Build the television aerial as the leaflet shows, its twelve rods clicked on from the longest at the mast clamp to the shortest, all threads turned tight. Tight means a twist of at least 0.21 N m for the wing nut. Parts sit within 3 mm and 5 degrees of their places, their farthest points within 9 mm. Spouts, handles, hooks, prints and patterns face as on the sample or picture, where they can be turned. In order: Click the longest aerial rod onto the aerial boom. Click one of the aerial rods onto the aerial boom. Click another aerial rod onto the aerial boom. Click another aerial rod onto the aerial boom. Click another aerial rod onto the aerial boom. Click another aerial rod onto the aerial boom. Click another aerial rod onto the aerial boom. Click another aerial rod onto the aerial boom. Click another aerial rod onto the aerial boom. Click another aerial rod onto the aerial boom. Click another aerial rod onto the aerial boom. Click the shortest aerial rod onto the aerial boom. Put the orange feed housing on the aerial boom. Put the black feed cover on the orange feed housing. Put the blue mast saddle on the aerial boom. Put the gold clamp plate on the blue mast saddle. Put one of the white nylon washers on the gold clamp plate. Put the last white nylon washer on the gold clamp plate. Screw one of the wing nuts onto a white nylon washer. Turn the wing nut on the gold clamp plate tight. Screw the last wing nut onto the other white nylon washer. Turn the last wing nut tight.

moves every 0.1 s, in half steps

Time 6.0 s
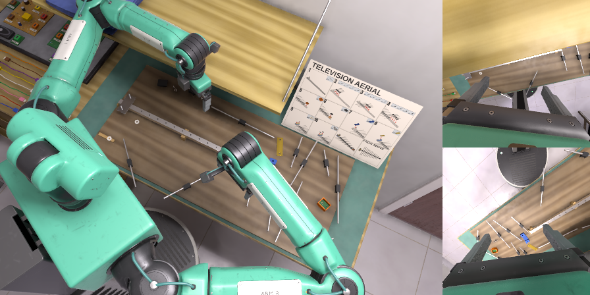C567 R515753328500600501437500578110e568720255 L484752396499600500563500422110e411716449

R498498499 L498498499
B499501505
B498503517
B495505533
B493507547
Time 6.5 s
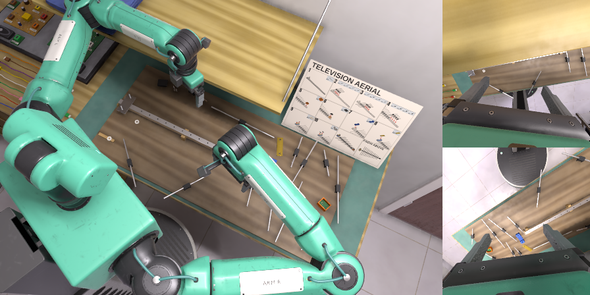C567 R512753335500600501432499574110e568720263 L476752400499600500568501426110e402716449

B491509559
B490510567
B489510571
B489510570
B490510565
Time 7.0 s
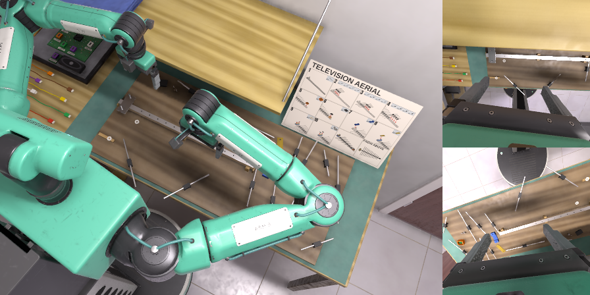C567 R489753358500600501416500555110e563720301 L439752412499600499584500445110e357716441

B492508555
B494506542
B496504527
hold
hold
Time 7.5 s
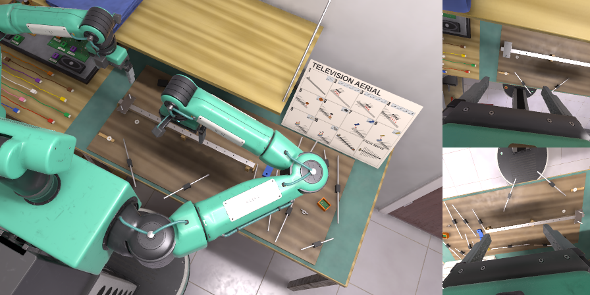C567 R478753366500600501411500545110e557720321 L422752415500600499589500455110e334716433

hold
hold
hold
hold
hold
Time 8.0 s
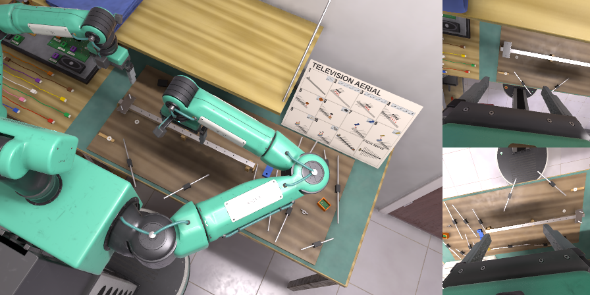C567 R479753365500600501411500545110e557720321 L422752414499600499589500455110e334716433

hold
R501498498e499506502 Le504506501
Re498508503 Le504510501
Re498510503 L499496497e504510501
Re499512504 Le504512501
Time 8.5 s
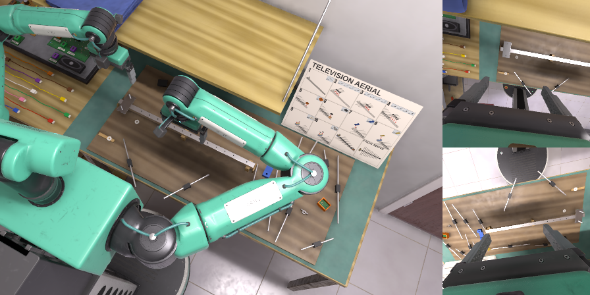C567 R479753365500600501411500545110e557721321 L423752414499600499589500455110e334718433

Re497514505 Le504514501
R499496497e497514505 Le504516501
Re497516505 Le507520500
Re497516505 Le507522500
Re495520507 Le507522500
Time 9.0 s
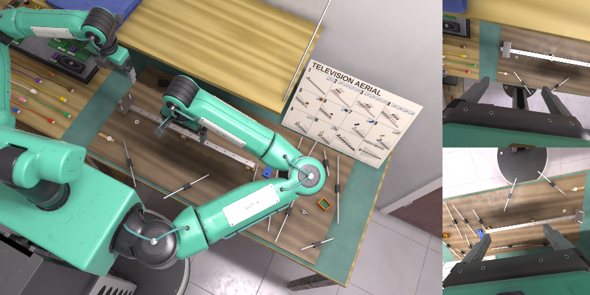C567 R479753365500600501411500545110e556725322 L423752414499600499589500455110e336722433

Re495520507 Le507520500
R498498499e495518507 Le507522500
Re495518507 L498498496e507522500
Re495516504 L498498496e507518500
Re495518504 Le508518498
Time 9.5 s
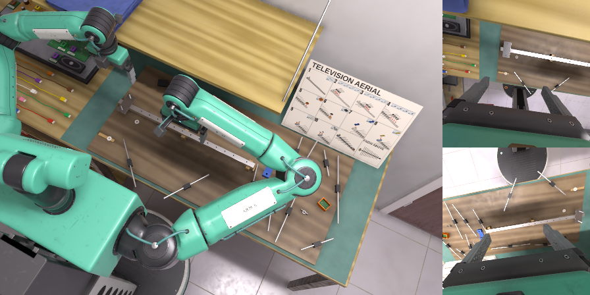C567 R479753365500600501411500545110e555729323 L423752414499600499589500455110e337727433

Re494520505 Le508522498
Re494520505 Le508522498
Re494520505 Le508522498
Re494520505 Le508520498
Re494518505 Le508520498
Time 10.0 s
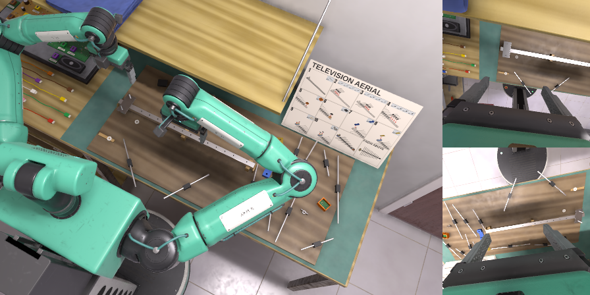C567 R479753365500600501411500545110e554734325 L423752415499600499589500455110e339732432

Re495516504 Le508518498
R498500499e493516503 L498500496e507518497
Re492520504 Le509520497
R499500497e492520504 Le509520497
Re495514504 Le507512497
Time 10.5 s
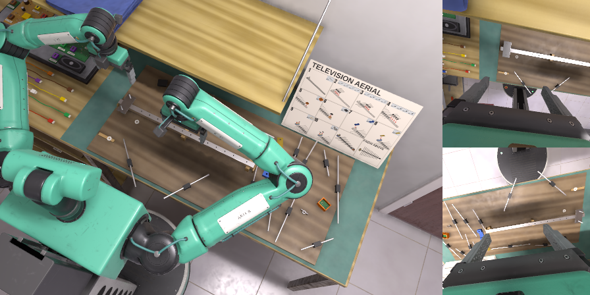C567 R479753365500600501411500545110e552738325 L423752414499600499589500455110e341737431

Re496510502 Le502506497
R498500499 L499500497
hold
hold
hold
hold
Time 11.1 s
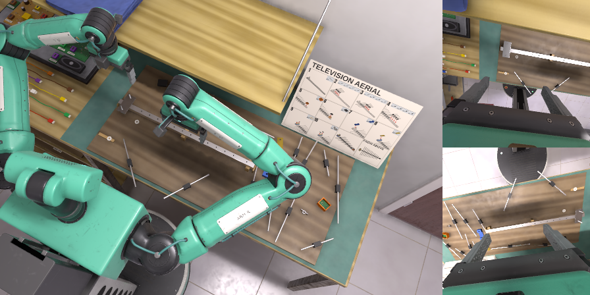C567 R479753366500600501411500545110e551739325 L423752414499600499589500455110e341737431

L499510497e496502499
L499526497e487500498
L500548500e476498496
L501570503500500500460e468494493
L501590503500500500460e467494492
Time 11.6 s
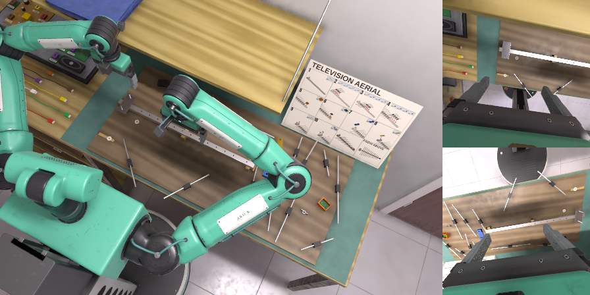C567 R479753365500600501411500545110e551739325 L423762415499600499589501455109e337736429

L501604503501500498460e474516499
L502608501501500498460e487540508
L503610502501500498466e495552511
L503610502e495556511
L502610501e496556509
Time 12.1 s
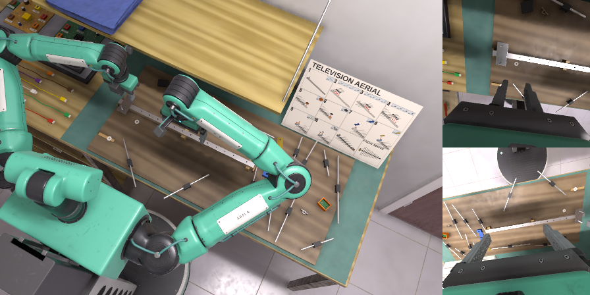C567 R479753366500600501411500545110e551739325 L423791416500600500589500455034e332745431

L501608503e497552508
L501606503e500558507
L502596501e503566507
L503582499e507556505
L501558498
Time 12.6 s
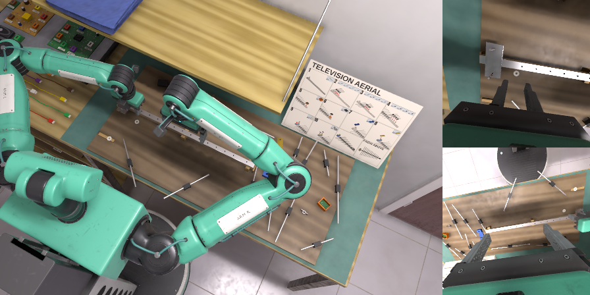C567 R479753366500600501411500545110e551739325 L424818416500600500589500454034e333760432

L498534499
L498514499
hold
hold
L499498497
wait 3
L499496497
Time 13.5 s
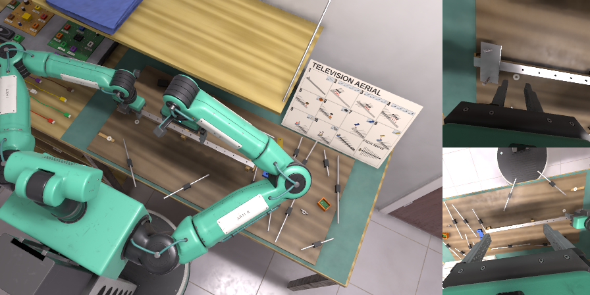C567 R479753366500600501411500545110e551739325 L424823416500600500589500454034e332762432

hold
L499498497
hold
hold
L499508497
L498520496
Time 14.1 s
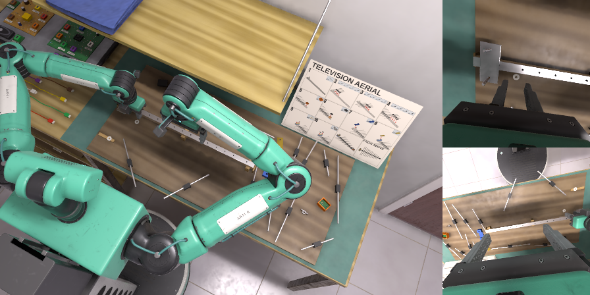C567 R479753366500600501411500545110e551739325 L424824416500600500589500454034e332763432

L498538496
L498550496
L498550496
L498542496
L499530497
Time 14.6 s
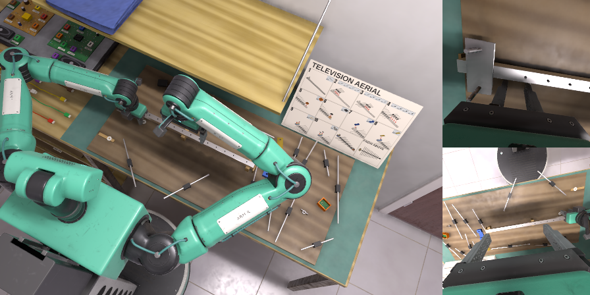C567 R479753366500600501411500545110e551739325 L423836415500600500589500454034e333769432

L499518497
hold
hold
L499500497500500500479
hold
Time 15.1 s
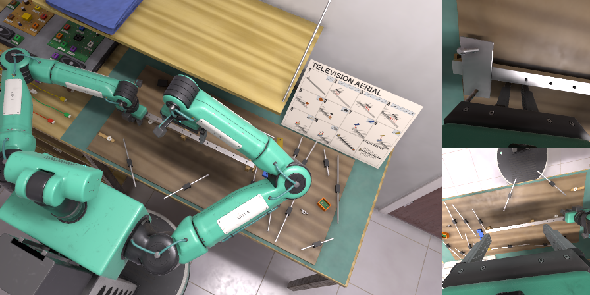C567 R479753366500600501411500545110e551739325 L423837415500600500589500454014e333770432

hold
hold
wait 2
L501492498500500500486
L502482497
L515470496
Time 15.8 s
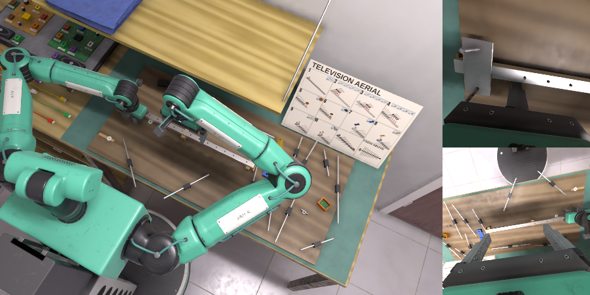C567 R479753366500600501411500545110e551739325 L424835415500600500589500454000e333769432

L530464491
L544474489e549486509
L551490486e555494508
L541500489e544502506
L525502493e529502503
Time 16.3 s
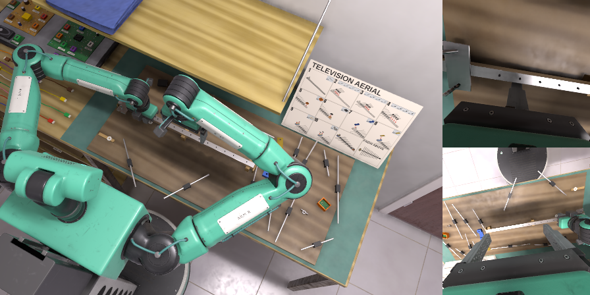C567 R479753365500600501411500545110e552739325 L435832413499600500589501454000e344767434

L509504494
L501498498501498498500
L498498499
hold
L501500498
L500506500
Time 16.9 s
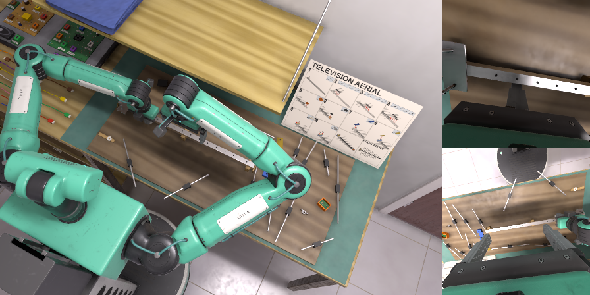C567 R479753365500600501411500545110e551739325 L436832413500600500589500455000e346767435

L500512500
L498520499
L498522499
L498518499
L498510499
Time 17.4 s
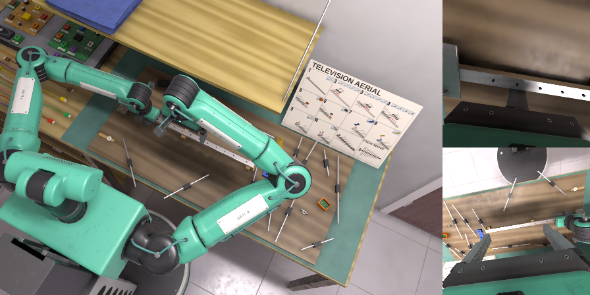C567 R479753366500600501411500545110e551739325 L435837413500600500589500455000e346770434

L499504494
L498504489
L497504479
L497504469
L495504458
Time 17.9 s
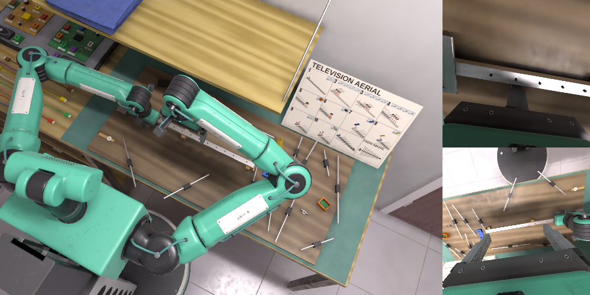C567 R479753366500600501411500545110e551739325 L435837409500600501589500455000e347770434

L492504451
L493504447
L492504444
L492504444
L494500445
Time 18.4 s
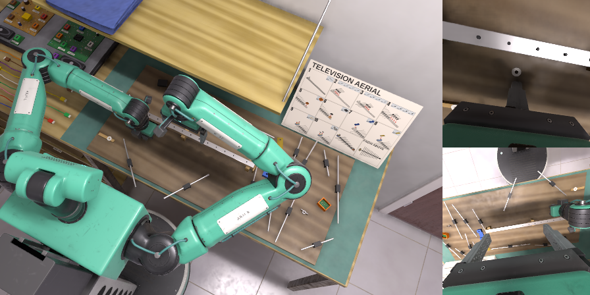C567 R479753366500600501411500545110e551739325 L434837397500600501589500455000e350772435

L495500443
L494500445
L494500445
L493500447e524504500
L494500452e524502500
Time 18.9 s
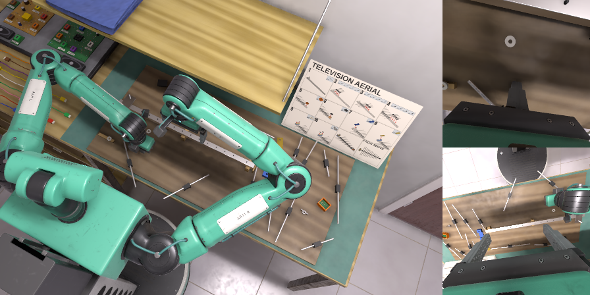C567 R479753366500600501411500545110e551739325 L432837383500600501589500455000e357773435

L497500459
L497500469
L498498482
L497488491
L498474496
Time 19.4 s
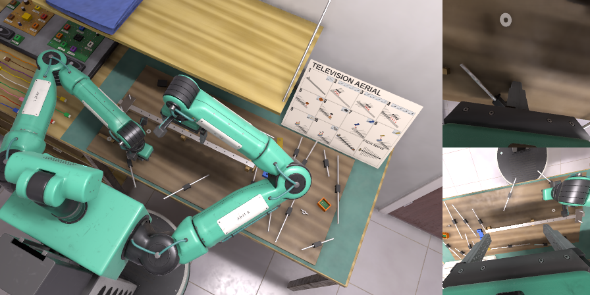C567 R479753365500600501411500545110e551739325 L432836376500600500589500455000e361773434

L498458499
L498446499498500499540
L498448499
L500458500
L500476500
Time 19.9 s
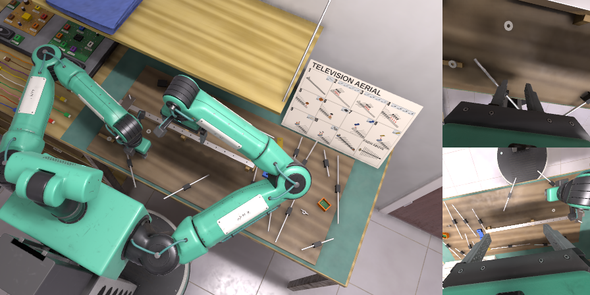C567 R479753365500600501411500545110e551739325 L432825376500600500589499455040e360767435

hold
hold
hold
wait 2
R500510500500502500500e505502493 L498488496
R505524503500506500500e509500484 L496476499
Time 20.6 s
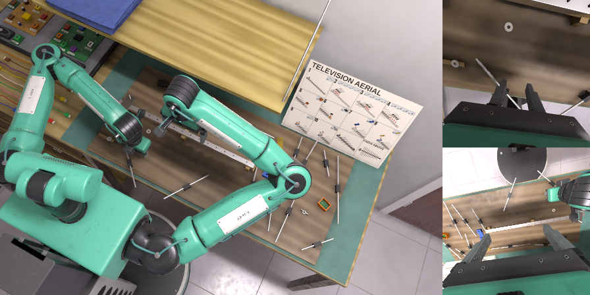C567 R479754366500600501411500546110e552739325 L432823376500600500589500455040e360766435

R512546508500510500500e515498471 L484462509
R517568514500516500460e520498460 L467454523
R518588520500520500460e518496459 L441458540
R521600522500522500460e518518471 L422470553
R523604523501522498460e517542485 L412482561
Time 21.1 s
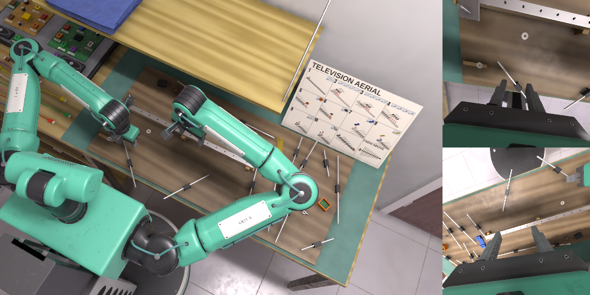C567 R484773370500600500419500558055e556739316 L421813384501600500589499455040e342760434

R525606524501522498477e513552495 L411490563502500501500
R526606525500524500500 L411496563
R527604524502524501500 L414498562
R530600528502528501500 L414498562e380500445
R535596534501532498500 L412498561
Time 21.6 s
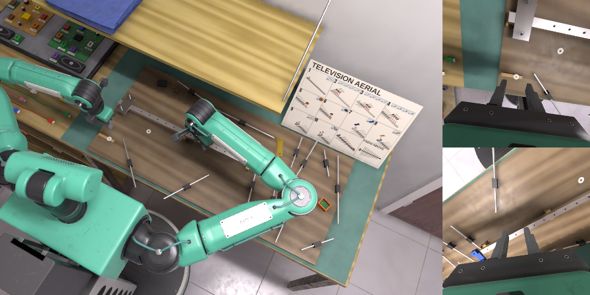C567 R491802378500600500434500575032e559754315 L398812401501600500589499455040e307761423

R540580537501536498500 L411498563
R541562540500538500500 L413498564
R542540541500538500500e499514504 L414498562
R544524542501538498500 L415500561
R545508540501538498500 L422498553
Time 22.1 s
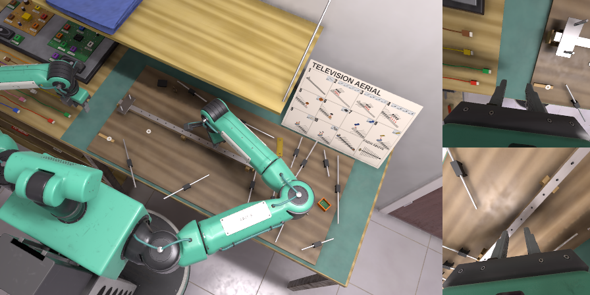C567 R502817389500600500464500593032e559761316 L374812418501600500589499455040e282762404

R543502539500538500500 L436498544
R542498541502538501500 L457498531
R544500542501538498500 L475498519
R545498540501538498500 L488498507
R543498539501538498500
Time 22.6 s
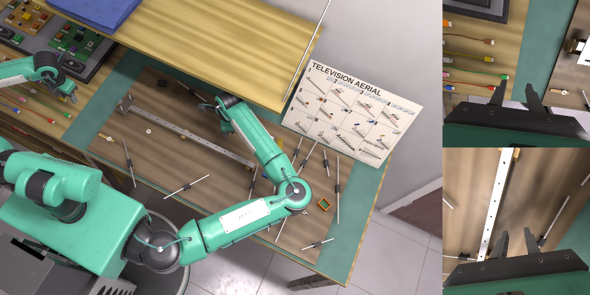C567 R514818400500600500498500600032e558761319 L364812426501600500589499455040e275763396

R543498539501538498500 L499498497
R542498541500538500500
R544498542500540500500
R543500539501538498500
R538506536501534498500
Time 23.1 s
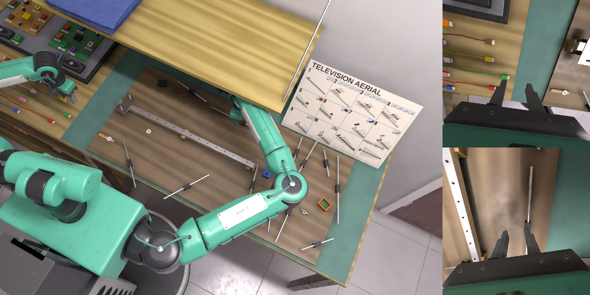C567 R526818412500600499534501594032e555762324 L363812426500600500589500455040e275763396

R533514530503528499500
R521520519503518499500
R512522508501510498500
R504514501
R501504498
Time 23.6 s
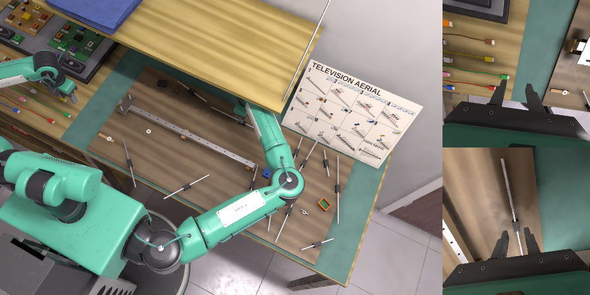C567 R531822417501600500548500588032e554764327 L363812426500600500589500455040e275763396

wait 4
R501496496 L502498497
hold
hold
L501498498
hold
R499500497
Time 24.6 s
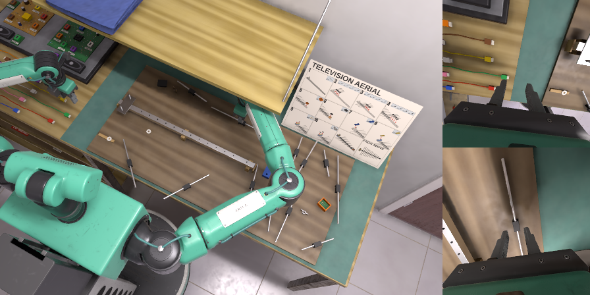C567 R531822416501600500548500588032e554764326 L364812426500600500589500455040e276763396

R501506498
R502514497
R503528495
R505538496
R504540498
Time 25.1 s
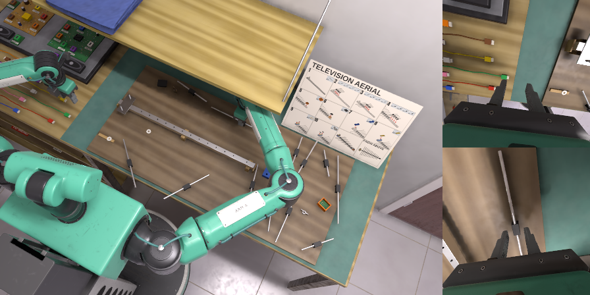C567 R531829416501600500548500588032e554767326 L364812426500600500589500455040e276763396

R502532497
R501520496
R499512497
hold
hold
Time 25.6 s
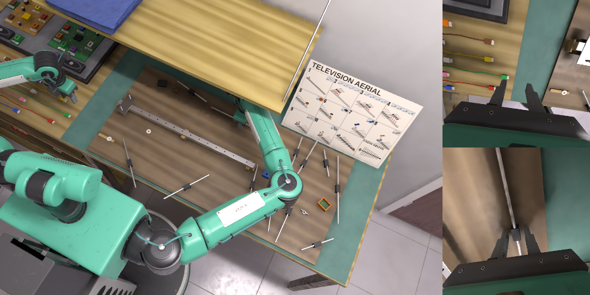C567 R531834416501600500548500588032e554769326 L364812426500600500589500455040e276763396

R501498498499500502468
hold
hold
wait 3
R499486497
R497472498503498499500
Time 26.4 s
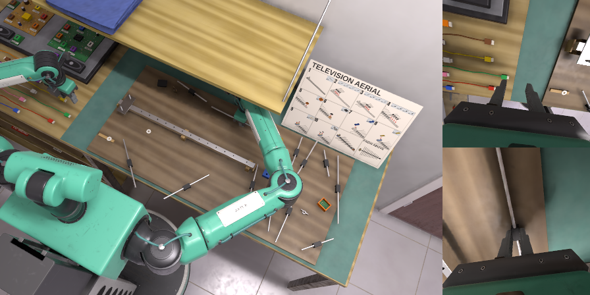C567 R532833416500600499548501588015e554769326 L364812426500600500589500455040e276763396

R487450498503494499500
R472438498501488498500
R448442501501476498500
R426458502503466499500
R416474503504462498500
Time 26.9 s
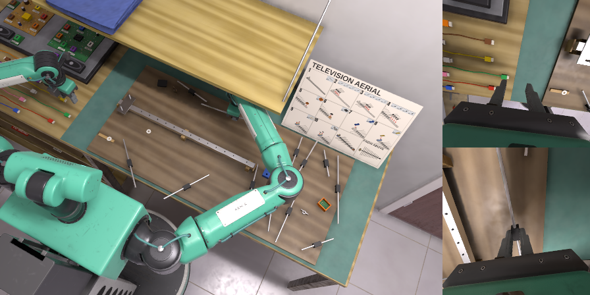C567 R521820417501600502532498595015e553764328 L364812426500600500589500455040e276763396

R415486504504462498500
R416496503504462498500
R416498503504462498500
R416500503503462495500
R414498502503462495500
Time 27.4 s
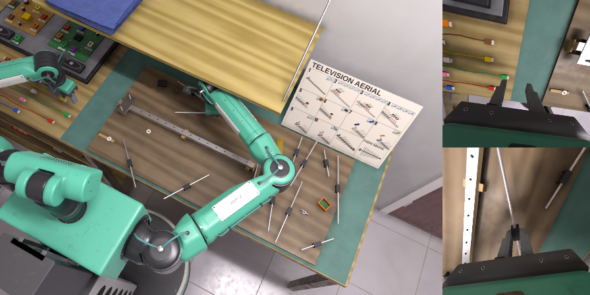C567 R498818418503600506497494600015e547763337 L364812426500600500589500455040e276763396

R414498502502462497500
R416498503502462497500
R416498503503462495500
R416498503503462495500
R417498501503462495500
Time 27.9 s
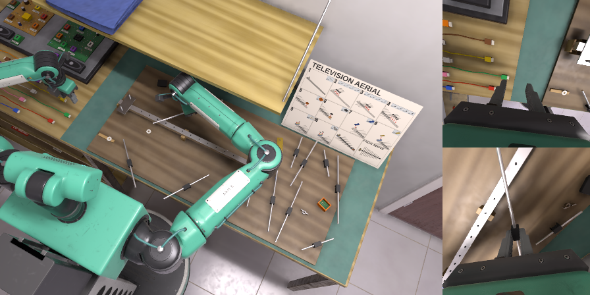C567 R475818419505599510463493592015e538762348 L364812426500600500589500455040e276763396

R417498501503462495500
R416498503503462495500
R416498503502462494500
R416498503502462494500
R416498503503464492500
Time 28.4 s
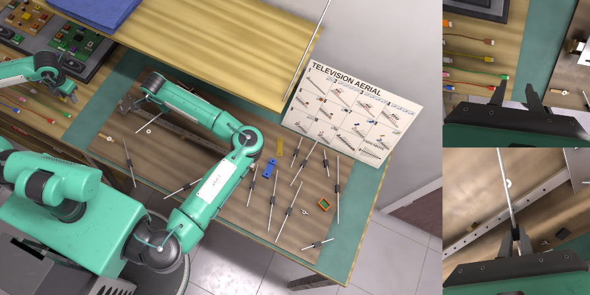C567 R452819421507599514432495574015e524761360 L364812426500600500589500455040e276763396

R421498502503466492500
R428500502502468494500
R438500501501470496500
R447502500501476496500
R457504499501482496500
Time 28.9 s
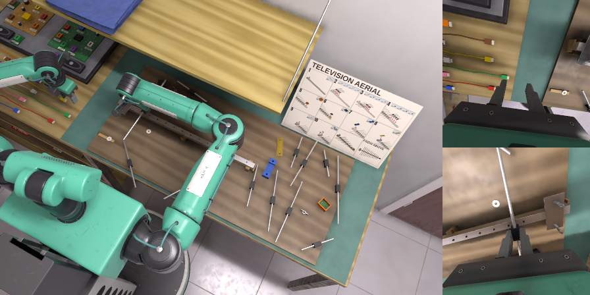C567 R434819422509598517414499552015e511760368 L364812426500600500589500455040e276763396

R467506499502486497500
R481508499501490498500
R494510498
R499506497
hold
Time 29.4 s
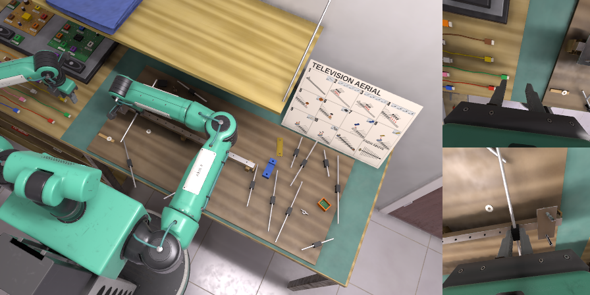C567 R429821422509598518411500545015e506761370 L364812426500600500589500455040e276763396

hold
R502506497
R502512497
R505510503
R508502510499500502500
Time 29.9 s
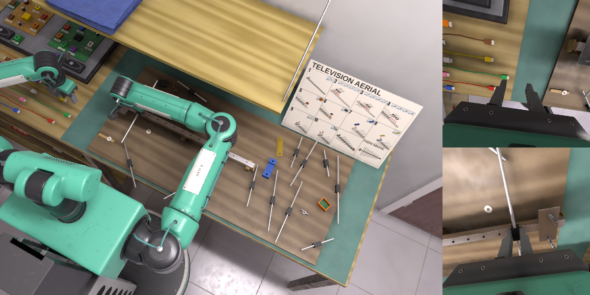C567 R430824423509598518411500545015e506762370 L364812426500600500589500455040e276763396

R505500506491500506500
R503500499482500509500
R503502499478500511500
R499506497478500511500
R499512497
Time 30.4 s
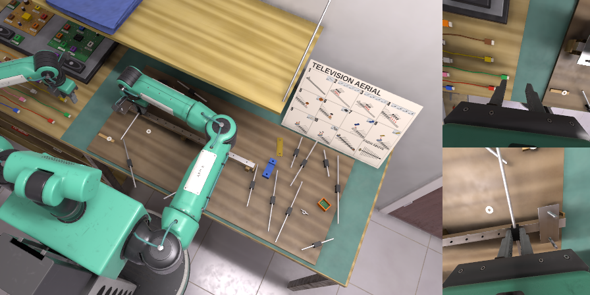C567 R430825423500600501411500545015e506766370 L364812426500600500589500455040e276763396

R499518494496500502500
R499526494
R499532497
R499528497
R499526497
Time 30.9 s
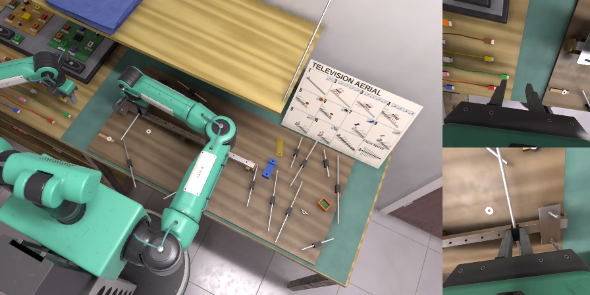C567 R430825423500600501411500545015e506767370 L364812425500600500589500455040e276763396

R499516497
R499502497
R499494497
R498488496
R498486496
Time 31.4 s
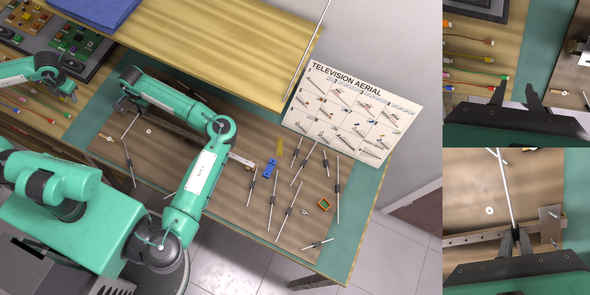C567 R430825423500600500411500545015e506767370 L364812426500600500589500455040e276763396

hold
hold
hold
R499500497
R499508497500500500511
hold
